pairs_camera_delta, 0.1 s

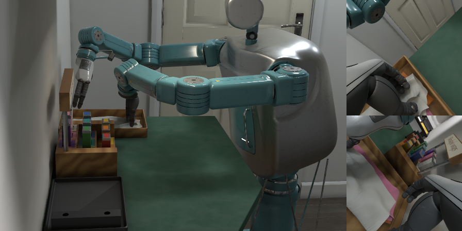R -317 -53 1746, -28 89 35, 5 38 -92, 70, tips 15 4 124, 21 89 125, 4 89 125. L -142 17 1755, -3 94 33, 10 33 -94, 30, tips 15 -24 124, 21 -69 125, 4 -70 125. Base. Camera 1416, 4 -95 -32

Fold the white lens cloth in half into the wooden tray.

R: grip=-1 thumb thumb_x=+0 thumb_y=+1 thumb_z=+0 index index_x=+0 index_y=+0 index_z=+0 middle middle_x=+0 middle_y=+0 middle_z=+0 | L: position x=+0 y=-3 z=-1 grip=-1 thumb thumb_x=+0 thumb_y=+0 thumb_z=+0 index index_x=+0 index_y=+0 index_z=+0 middle middle_x=+0 middle_y=+0 middle_z=+0
